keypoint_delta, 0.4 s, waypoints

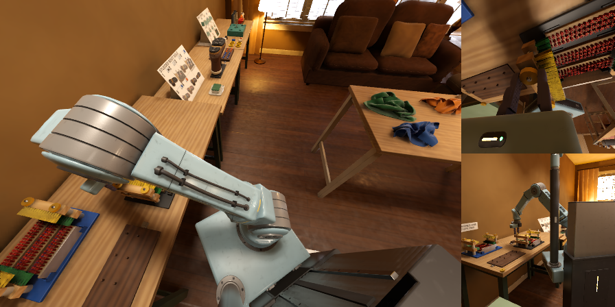R -416 524 254, 0 100 0, 34 0 94, 27. Camera 1463, 0 81 59, 100 0 0

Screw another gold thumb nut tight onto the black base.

R499500500496500487504500514
